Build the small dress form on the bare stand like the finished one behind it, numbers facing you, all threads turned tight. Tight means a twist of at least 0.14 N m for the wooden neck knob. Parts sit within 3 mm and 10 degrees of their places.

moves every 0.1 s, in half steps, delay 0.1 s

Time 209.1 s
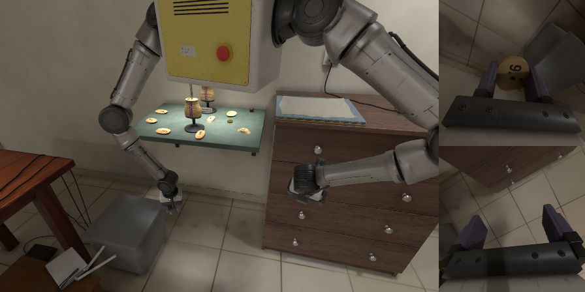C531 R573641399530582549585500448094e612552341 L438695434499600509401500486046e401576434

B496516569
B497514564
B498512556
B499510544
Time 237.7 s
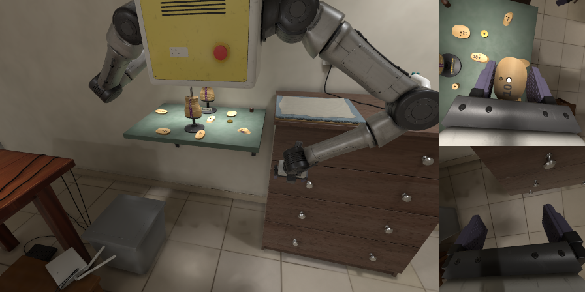C531 R565641425514582556597500475094e619552381 L464558515562577484474500403052e375562485

L500520500
L500542500
L500562500
L500574500
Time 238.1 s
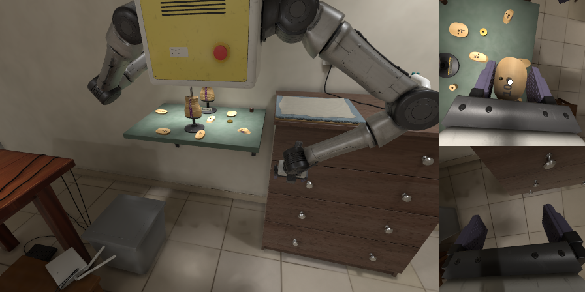C531 R565641425514582556597500475094e619552381 L464564515562577483474500403052e375563483

L500574500e504524460
L500566500
L500548500
L500532500500500500511
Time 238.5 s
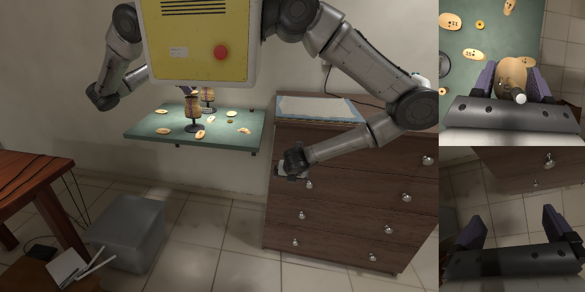C531 R565641425514582556597500475094e619552381 L464579515562577483474500403052e375568475

L500516500
hold
hold
L500500500
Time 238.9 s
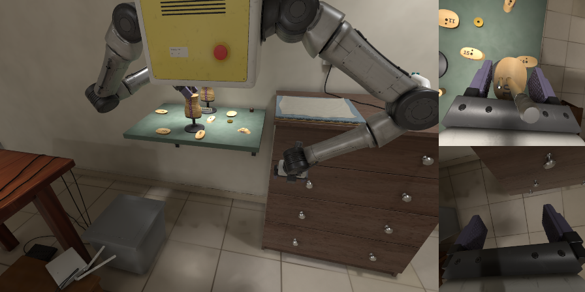C531 R565641425514582556597500475094e619552381 L464582515562577483474500403063e375569473

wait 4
R500502500
Re496496500 L500502500e502492494
Re492492500 Le502486490
Re490490500 Le502482490
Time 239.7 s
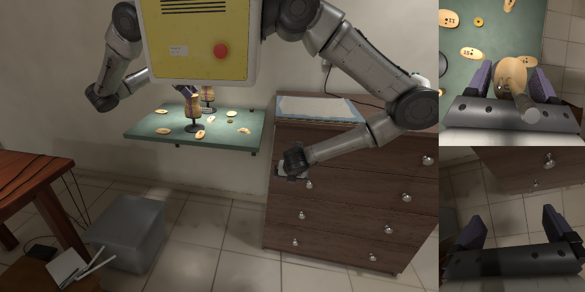C531 R565641425514582556597500476094e619551381 L464582516562577483474500403063e375568472

Re490490500 Le502480490
Re488488502 Le504476488
Re486486502 Le504474486
Re484484502 Le504472486
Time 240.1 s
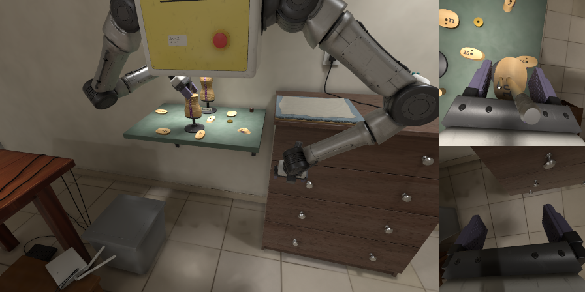C531 R565641425514582556597500476094e617549381 L464582515562576483474500403063e376564470

Re482482502 Le506470486
Re480482502 Le506468486
Re480482502 Le506466488
Re480482504 Le506466488
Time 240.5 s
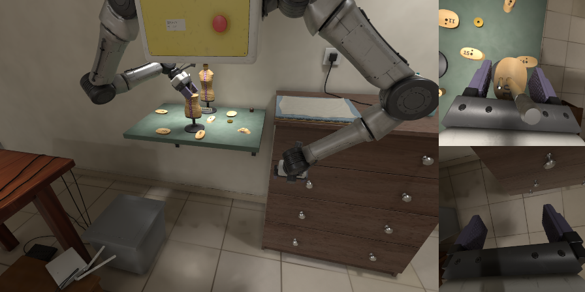C531 R565641425514582556597500475094e613545382 L464582515562576483474500403063e377557467

Re480482504 Le508468488
Re480482504 Le508468490
Re480482506 Le508468490
Re478482506 Le508468490
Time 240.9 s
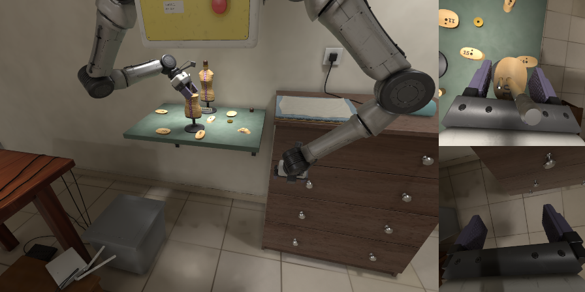C531 R565641425514582556597500476094e609541382 L464582515562576483474500403063e379550465

Re478482506 Le508468492
Re480484506 L500500500e508472494
Re484486504 Le508478494
R500498500e486488504 L500498500e506482496
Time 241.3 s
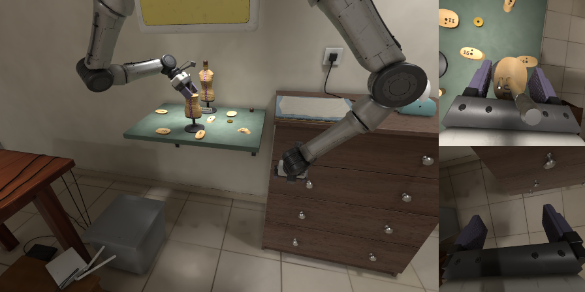C531 R565642425514582556597500475094e604537384 L464582515562577483474500403063e380543463

Re490490504 Le504484496
hold
Re496496500 Le502494500
hold
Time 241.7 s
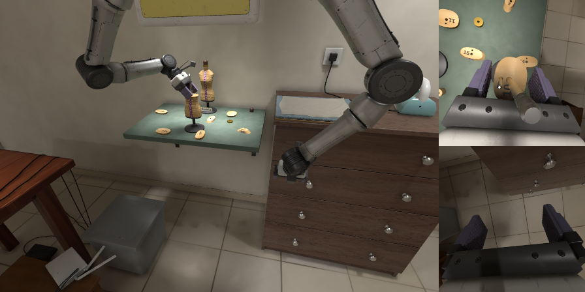C531 R565641425514582556597500476094e601535385 L464582515562577483474500403063e381540462

hold
hold
L496496502
L476486514500504502500
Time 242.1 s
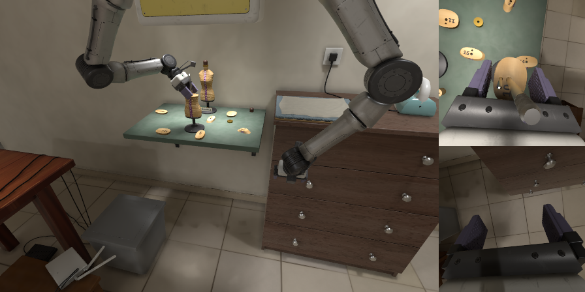C531 R565641425514582556597500475094e601535385 L464582515562577483474500403063e382540462

L458476522500508502500
L466480518
L484490510500504500509
L476482522500514502500
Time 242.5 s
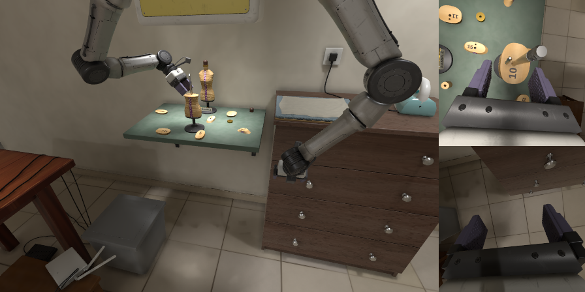C531 R565641425514582556597500476094e601535385 L458578519561577481470500404063e378536465

L460466546502524506500
L470466554504532510500
L502480546504536510500
L534494536506536508500
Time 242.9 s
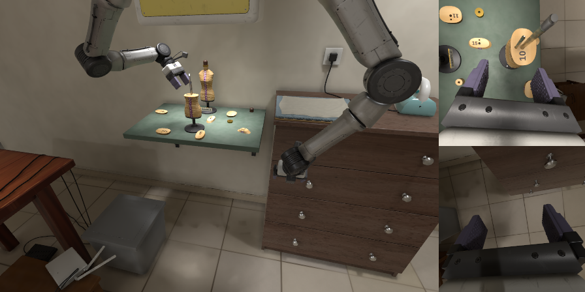C531 R565641425514582556597500476094e601535385 L452573528552580472453500412072e377532475

L552504532506536508500
L566512526506536508500
L576516524508536508500
L586520520508536508500
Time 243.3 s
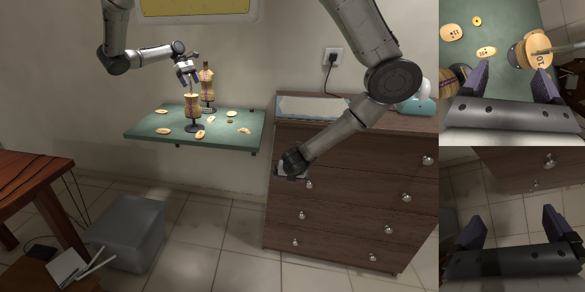C531 R565641425514582556597500475094e601535385 L465574534538585463430500428072e390534489

L590524518508536506500
L594526517508536504500
L596528513508536504500
L594530511508536504500
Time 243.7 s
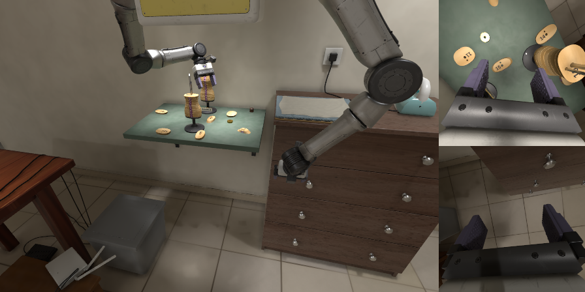C531 R565641425514582556597500475094e601535385 L484579538524588459413500450072e410535501

L588530510506536504500
L578528508506536502500
L566526506506536500500
L552522506504536500500
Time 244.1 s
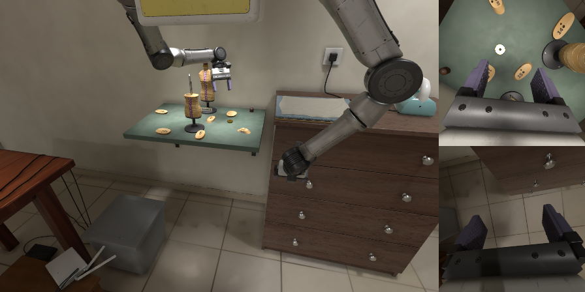C531 R565641425514582556597500475094e601535385 L503586540510590458403500476072e433533508

L540518504502536500500
L526516504502538500500
L514516502502538500500
L506512502500536500500
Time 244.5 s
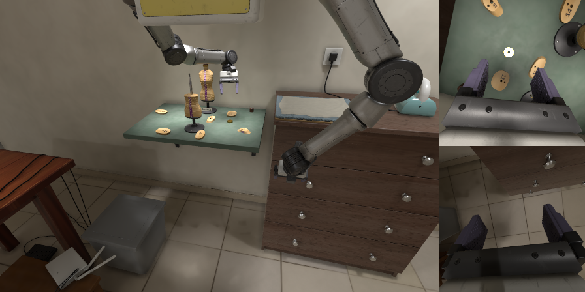C531 R565641425514582556597500475094e601535385 L511590540498591458400500504072e448529511

L502508502498536500500
L500506502498538500500
L498506500498538502500
L494506502500536502500
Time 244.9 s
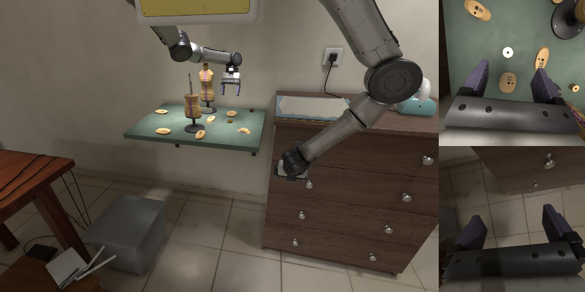C531 R565641425514582556597500475094e601535385 L511592541487590459405500532072e455526512

L494506502498536500500
L494506502498536500500
L494504502498538502500
L496504502498538502500
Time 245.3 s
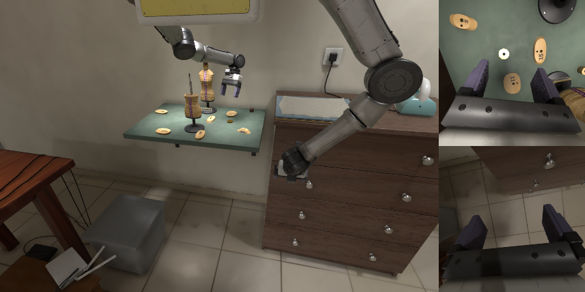C531 R565641425514582556597500475094e601535385 L510593541475590464418500557072e459524512

L496504502498536502500
L494504502498536502500
L494502502500534502500
L496502502500526502500
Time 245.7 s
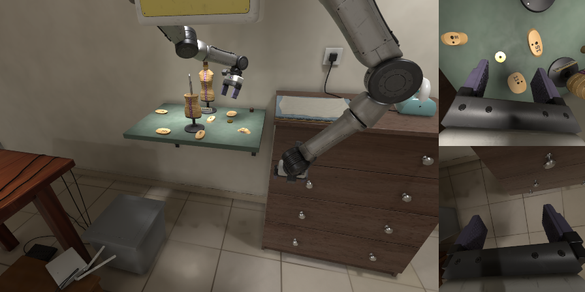C531 R565641425514582556597500475094e601535385 L508594542465589471437500578072e462523512

L498502502500520502500
hold
hold
L498500500500500500500
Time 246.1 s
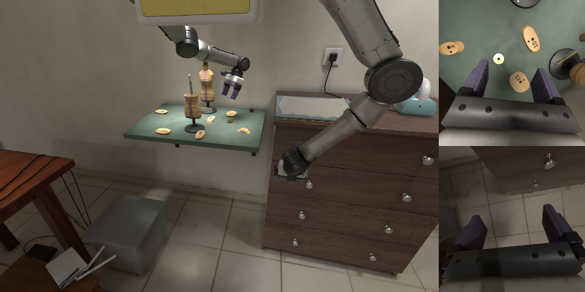C531 R565641425514582556597500475094e601535385 L508595542460588475447500585072e463523512

hold
L500500500500502500500
L500502502498510500500
L498502502498520502500
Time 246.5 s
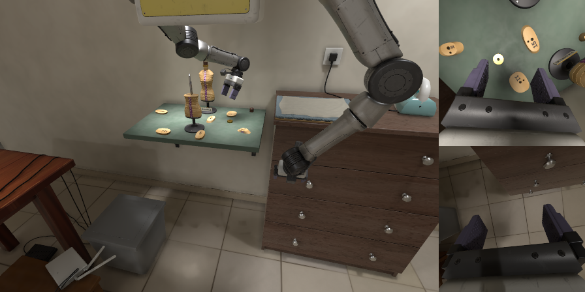C531 R565641425514582556597500475094e601535385 L508595542460588476448500586072e463523512

L496502502500528502500e502494506
L496502504500532502500
L496504504498536502500
L498504502498536504500
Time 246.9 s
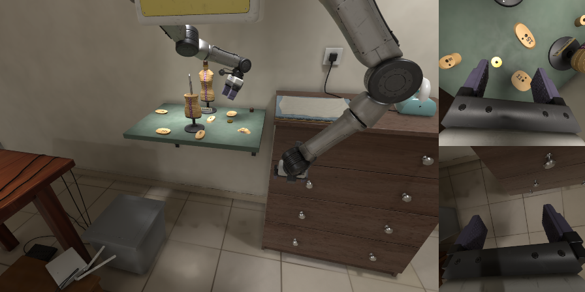C531 R565641425514582556597500475094e601535385 L507595543454588485468500595072e464521512

L498502502500536504500
L498502504500536504500
L498504506500536504500
L500502504500536504500
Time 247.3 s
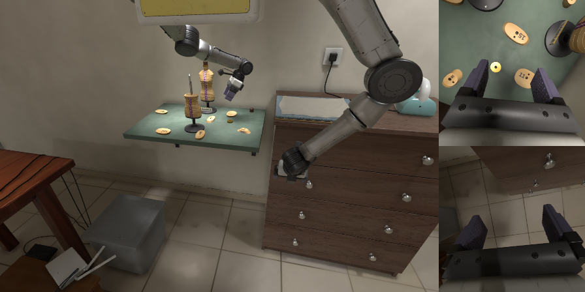C531 R565641425514582556597500475094e601535385 L507596544449586498495500600072e464522512

L500502504500536504500
L500502504500536504500
L502502504502536504500
L502502504502536504500
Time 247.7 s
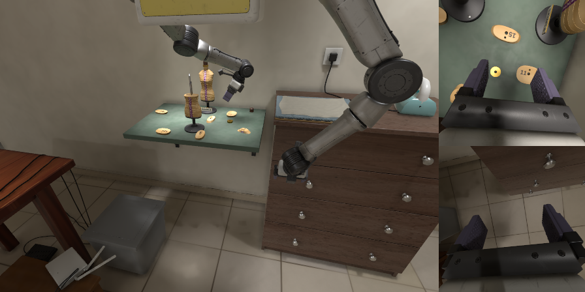C531 R565641425514582556597500476094e601535385 L507596544448584512523500597072e462521513

L502502504502536506500
L504502502502536506500
L506502502502536506500
L506502504504536506500e496490510
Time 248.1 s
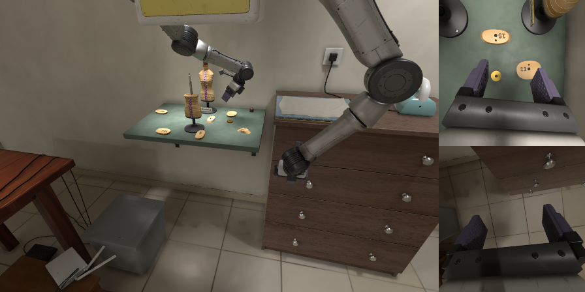C531 R565641425514582556597500476094e601535385 L508597545450582528548500588072e461521514

L506500504504534506500
L508498504504534504500
L508500504504536504500
L508500506506536506500
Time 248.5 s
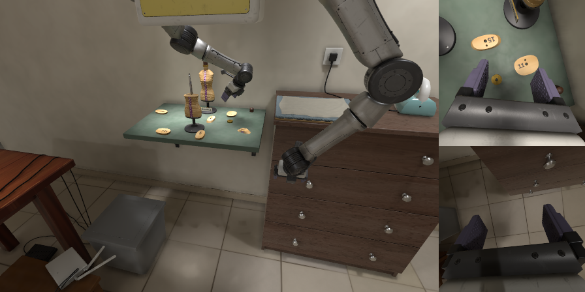C531 R565641425514582556597500475094e601535385 L509597546456579543570500572072e460519516

L508500508506536504500
L506502512504536504500
L504506516504536504500
L504508518506536502500
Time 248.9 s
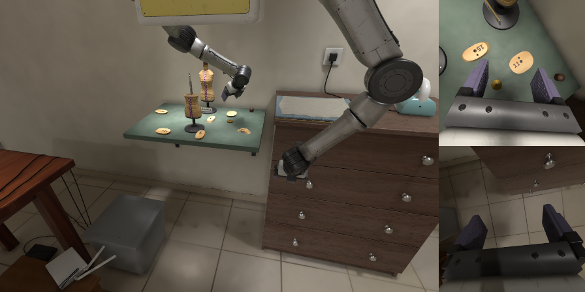C531 R565641425514582556597500476094e601535385 L511597548467576556587500550072e458518518

L506510518506536502500
L504512520506534502500
L504516522506534502500
L504520524506536500500
